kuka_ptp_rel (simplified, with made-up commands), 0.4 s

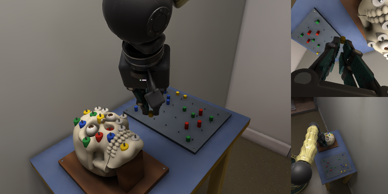R joints 139 15 63 124 -72 -76 135, 552 29 158, 32 -28 -90, 67 74 0, 10. Torso joints 460. Camera 240 244 414, 71 -46 -54, -57 -82 -5

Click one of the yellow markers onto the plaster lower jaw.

PTP_REL {A1 1.44, A2 -6.95, A3 5.57, A4 -3.78, A5 5.94, A6 -1.86, A7 2.97}
GRIP(0.0)
